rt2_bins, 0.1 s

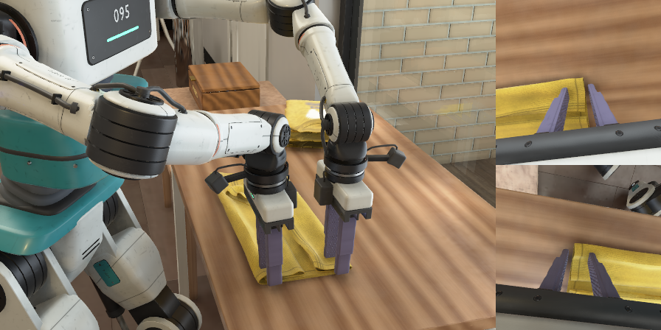R 413 -34 24, 2 7 -100, -56 82 4, 38. L 512 34 24, -3 3 -100, 57 -82 -4, 39. Base. Camera 677 -879 638, -31 85 -43, 94 34 0

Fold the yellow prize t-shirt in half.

0 128 128 126 128 128 128 178 128 128 126 128 128 128 178 128 128 128
